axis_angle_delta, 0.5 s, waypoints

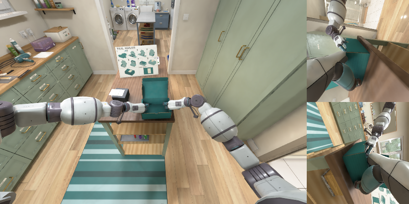R 691 -126 879, 64 21 -74, -17 98 13, 4, tips 21 47 152, 29 71 153, 6 72 153. L 682 91 877, 75 -11 -65, 7 99 -9, 7, tips 20 -48 153, 29 -75 154, 6 -75 154. Base. Head 0 47. Camera 109 -1 1546, 68 0 -73, 0 -100 0

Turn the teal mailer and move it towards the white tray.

right position: 0.0 0.2 -0.1; rotation: 0.23 0.66 0.71 0.2; gripper: 0.0; thumb: 0.2 2.1 -0.8; index: 0.0 -1.2 -0.5; middle: 0.0 -0.5 -0.2
left position: -0.7 0.1 1.0; rotation: 0.16 -0.98 0.11 2.1; gripper: 1.5; thumb: 0.0 0.6 0.0; index: 0.0 -0.6 0.0; middle: 0.0 -0.6 0.0
base: 0.0 0.0 0.0
